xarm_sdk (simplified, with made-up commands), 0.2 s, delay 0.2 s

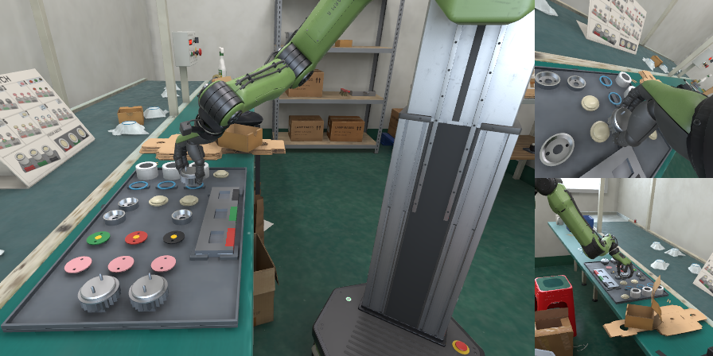R 329 -516 835, -2 -7 -100, -25 -96 7, 47, tips 14 16 125, 24 77 125, 6 78 125, -10 43 55. Base. Camera 820 0 1150, -77 -47 -43, -53 85 1
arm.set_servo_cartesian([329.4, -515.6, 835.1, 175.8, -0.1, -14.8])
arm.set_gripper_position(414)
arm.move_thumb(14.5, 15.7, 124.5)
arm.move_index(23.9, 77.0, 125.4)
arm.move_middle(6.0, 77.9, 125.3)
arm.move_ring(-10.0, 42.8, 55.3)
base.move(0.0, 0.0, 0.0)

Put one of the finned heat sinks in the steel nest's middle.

arm.set_servo_cartesian([330.2, -515.3, 823.9, 175.5, -0.2, -14.8])
arm.set_gripper_position(286)
arm.move_thumb(17.4, 48.7, 115.5)
arm.move_index(22.7, 61.0, 122.5)
arm.move_middle(5.3, 60.5, 120.4)
arm.move_ring(-10.0, 42.9, 55.2)
